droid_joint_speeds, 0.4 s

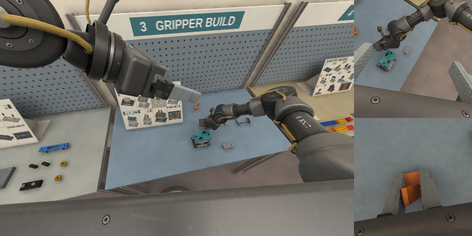R joints 73 26 -125 84 -29 -39 -33, 600 -238 879, 53 -4 -85, -9 -100 0, 19. L joints 138 29 -87 143 -41 -4 -13, 335 -17 1449, 32 -74 -59, -88 -47 12, 110. Torso joints 921. Base. Camera 123 -4 1608, 59 -4 -80, -6 -100 0

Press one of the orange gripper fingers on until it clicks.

[0.09, 0.05, 0.05, 0.16, -0.15, -0.05, 0.08, 1.00, 0.00, 0.00, 0.00, 0.00, 0.00, 0.00, 0.00, 0.00, 0.000, 0.000, 0.000, 0.000]
